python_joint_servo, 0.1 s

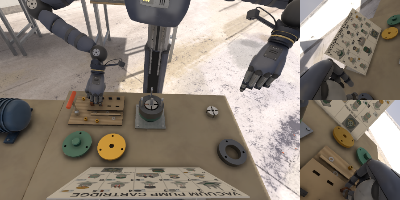R joints 51 52 -101 121 1 -63 82, 418 -165 887, 9 -7 -99, 97 25 7, 0, tips 15 39 125, 16 55 126, 7 44 73, -10 40 65, -21 39 59. L joints 120 98 -115 125 87 -58 3, 420 370 1150, 1 0 -100, -91 42 -1, 5, tips 15 -32 125, 15 -61 126, 7 -44 74, -10 -40 66, -21 -39 59. Torso joints 837. Base. Camera 864 145 1490, -65 -11 -75, -23 97 6
right.servo_j([0.889, 0.902, -1.761, 2.103, 0.014, -1.093, 1.439])
right.gripper.move(0.000)
right.move_thumb(0.015, 0.039, 0.125)
right.move_index(0.016, 0.055, 0.126)
right.move_middle(0.007, 0.044, 0.073)
right.move_ring(-0.010, 0.040, 0.065)
right.move_little(-0.021, 0.039, 0.059)
left.servo_j([2.086, 1.716, -2.016, 2.188, 1.510, -1.016, 0.060])
left.gripper.move(0.005)
left.move_thumb(0.015, -0.032, 0.125)
left.move_index(0.015, -0.061, 0.126)
left.move_middle(0.007, -0.044, 0.074)
left.move_ring(-0.010, -0.040, 0.066)
left.move_little(-0.021, -0.039, 0.059)
torso.move(0.837)
base.move(0.000, 0.000, 0.000)

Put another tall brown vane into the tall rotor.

right.servo_j([0.899, 0.910, -1.755, 2.124, 0.030, -1.105, 1.428])
right.move_thumb(0.016, 0.046, 0.123)
right.move_index(0.017, 0.049, 0.123)
right.move_middle(0.007, 0.044, 0.070)
right.move_ring(-0.010, 0.040, 0.063)
right.move_little(-0.021, 0.039, 0.057)
left.servo_j([2.086, 1.717, -2.015, 2.188, 1.510, -1.016, 0.059])
left.move_thumb(0.015, -0.032, 0.124)
left.move_index(0.015, -0.061, 0.125)
